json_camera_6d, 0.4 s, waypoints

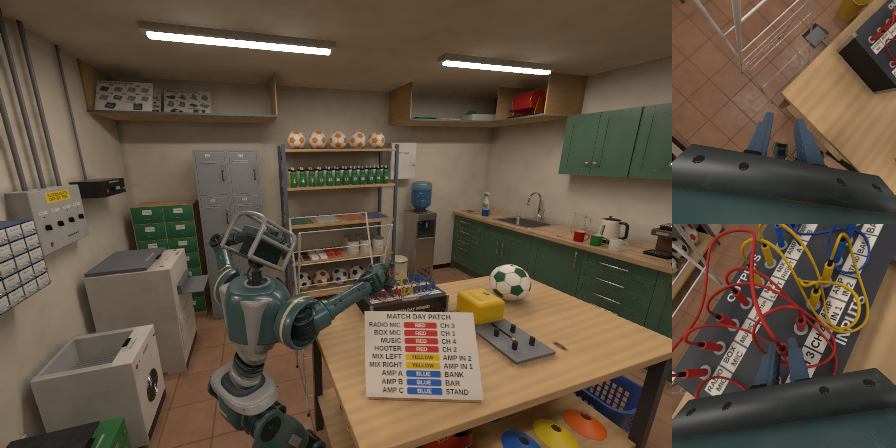R 292 360 1551, 36 64 67, 81 14 -57, 12. L -255 202 1513, 30 79 53, 76 13 -63, 30. Base. Camera 862, -1 -97 -23
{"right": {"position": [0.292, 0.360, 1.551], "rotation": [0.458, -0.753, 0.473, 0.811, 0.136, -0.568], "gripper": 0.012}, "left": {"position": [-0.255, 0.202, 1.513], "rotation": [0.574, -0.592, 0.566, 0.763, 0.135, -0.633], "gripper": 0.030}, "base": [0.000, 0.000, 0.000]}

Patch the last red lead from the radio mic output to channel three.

{"right": {"position": [0.293, 0.374, 1.555], "rotation": [0.457, -0.754, 0.472, 0.811, 0.136, -0.568], "gripper": 0.000}, "left": {"position": [-0.255, 0.201, 1.513], "rotation": [0.574, -0.592, 0.566, 0.763, 0.135, -0.633], "gripper": 0.030}, "base": [0.000, 0.000, 0.000]}
